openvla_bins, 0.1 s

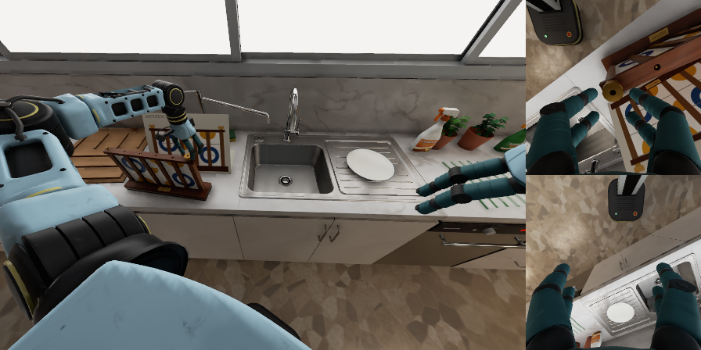R 306 61 249, 0 66 75, -85 -39 34, 112, tips 19 -66 131, 19 66 131, -19 66 131, -19 -66 131. L -278 -92 686, 0 66 75, -81 -44 39, 41, tips 19 29 131, 19 -29 131, -19 -28 131, -19 28 131. Base. Head 32 49. Camera 1630, 0 -66 -75

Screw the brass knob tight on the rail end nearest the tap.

128 128 128 128 128 128 255 128 128 128 128 128 128 128 128 128 128 128 128 125 128 128 128 100 96 94 128 128 128 128 128 128 128 128 128 128 128 128 128 128 128 128 128
